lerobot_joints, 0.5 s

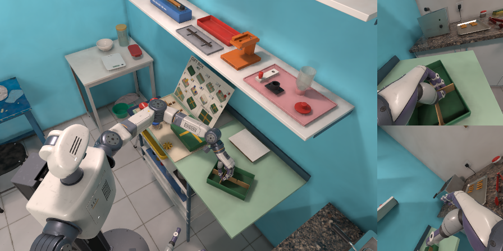R joints 9 16 -14 141 12 -49 98, 500 -82 269, 50 86 3, 86 -50 8, 96, tips 15 -12 123, 21 106 124, 4 106 125, -13 107 122, -28 104 102. L joints 57 69 -64 89 105 -45 -7, 582 343 50, -6 -37 -93, -94 32 -7, 0, tips 15 -39 124, 24 -54 125, 6 -52 125, -10 -42 58, -22 -41 52. Torso joints 729. Camera 562 -422 1248, -14 66 -74, 98 22 1
{"right_j1.pos": 8.7, "right_j2.pos": 16.2, "right_j3.pos": -14.2, "right_j4.pos": 141.1, "right_j5.pos": 11.8, "right_j6.pos": -49.2, "right_j7.pos": 98.3, "right_grip.pos": 100, "right_thumb_x.pos": 14.9, "right_thumb_y.pos": -12.0, "right_thumb_z.pos": 123.1, "right_index_x.pos": 21.1, "right_index_y.pos": 105.6, "right_index_z.pos": 124.2, "right_middle_x.pos": 3.9, "right_middle_y.pos": 106.3, "right_middle_z.pos": 125.3, "right_ring_x.pos": -12.6, "right_ring_y.pos": 106.7, "right_ring_z.pos": 121.6, "right_little_x.pos": -28.1, "right_little_y.pos": 104.4, "right_little_z.pos": 102.2, "left_j1.pos": 56.7, "left_j2.pos": 69.4, "left_j3.pos": -63.6, "left_j4.pos": 88.7, "left_j5.pos": 105.1, "left_j6.pos": -45.0, "left_j7.pos": -7.1, "left_grip.pos": 0, "left_thumb_x.pos": 14.7, "left_thumb_y.pos": -39.2, "left_thumb_z.pos": 124.0, "left_index_x.pos": 23.8, "left_index_y.pos": -53.7, "left_index_z.pos": 125.0, "left_middle_x.pos": 6.1, "left_middle_y.pos": -52.5, "left_middle_z.pos": 125.0, "left_ring_x.pos": -10.2, "left_ring_y.pos": -42.1, "left_ring_z.pos": 57.5, "left_little_x.pos": -21.8, "left_little_y.pos": -41.5, "left_little_z.pos": 51.9, "t1.pos": 729.1}

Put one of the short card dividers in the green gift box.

{"right_j1.pos": 8.7, "right_j2.pos": 16.2, "right_j3.pos": -14.2, "right_j4.pos": 141.1, "right_j5.pos": 11.8, "right_j6.pos": -49.2, "right_j7.pos": 98.3, "right_grip.pos": 100, "right_thumb_x.pos": 14.9, "right_thumb_y.pos": -12.0, "right_thumb_z.pos": 123.1, "right_index_x.pos": 21.1, "right_index_y.pos": 105.6, "right_index_z.pos": 124.2, "right_middle_x.pos": 3.9, "right_middle_y.pos": 106.3, "right_middle_z.pos": 125.3, "right_ring_x.pos": -12.6, "right_ring_y.pos": 106.7, "right_ring_z.pos": 121.6, "right_little_x.pos": -28.1, "right_little_y.pos": 104.3, "right_little_z.pos": 102.2, "left_j1.pos": 55.2, "left_j2.pos": 68.9, "left_j3.pos": -63.7, "left_j4.pos": 88.0, "left_j5.pos": 105.3, "left_j6.pos": -43.6, "left_j7.pos": -8.4, "left_grip.pos": 0, "left_thumb_x.pos": 14.1, "left_thumb_y.pos": -45.2, "left_thumb_z.pos": 122.0, "left_index_x.pos": 22.7, "left_index_y.pos": -50.8, "left_index_z.pos": 124.3, "left_middle_x.pos": 5.8, "left_middle_y.pos": -49.1, "left_middle_z.pos": 123.6, "left_ring_x.pos": -10.5, "left_ring_y.pos": -41.5, "left_ring_z.pos": 57.4, "left_little_x.pos": -21.4, "left_little_y.pos": -41.1, "left_little_z.pos": 52.1, "t1.pos": 729.1}
